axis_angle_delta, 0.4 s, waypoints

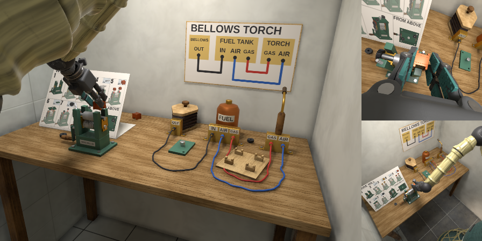R 757 24 213, 67 -5 -74, -8 -100 0, 31. Base. Camera -70 -508 474, 91 23 -34, 26 -97 3

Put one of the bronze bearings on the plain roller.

position: 0.2 -0.1 -0.1; rotation: 0.09 -0.33 -0.94 0.1; gripper: 2.2
base: 0.0 0.0 0.0
